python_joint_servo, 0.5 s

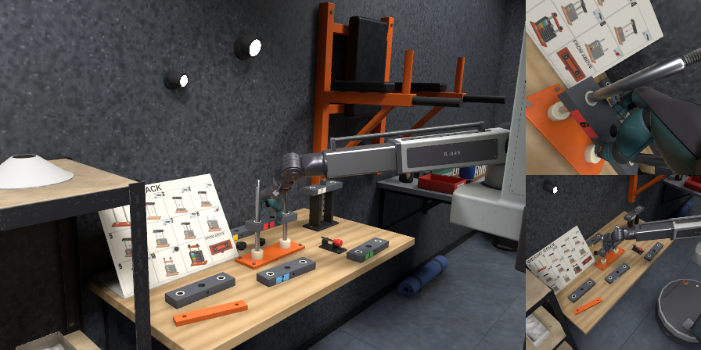R joints -49 82 183 -36 -62 39, 597 485 132, 7 -29 -95, 96 27 -1, 49, tips 18 10 123, 25 75 123, 8 72 125, -8 29 64, -17 31 56. Torso joints 700. Base. Camera -484 1373 586, 77 -61 -21, -62 -79 2
arm.servo_j([-0.857, 1.436, 0.183, -0.636, -1.086, 0.683])
arm.gripper.move(0.049)
arm.move_thumb(0.018, 0.010, 0.123)
arm.move_index(0.025, 0.075, 0.123)
arm.move_middle(0.008, 0.072, 0.125)
arm.move_ring(-0.008, 0.029, 0.064)
arm.move_little(-0.017, 0.031, 0.056)
torso.move(0.700)
base.move(0.000, 0.000, 0.000)

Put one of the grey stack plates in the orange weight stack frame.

arm.servo_j([-0.858, 1.350, 0.194, -0.663, -1.021, 0.741])
arm.gripper.move(0.034)
arm.move_thumb(0.017, 0.044, 0.114)
arm.move_index(0.022, 0.054, 0.119)
arm.move_middle(0.006, 0.050, 0.116)
arm.move_ring(-0.008, 0.029, 0.062)
arm.move_little(-0.017, 0.031, 0.057)
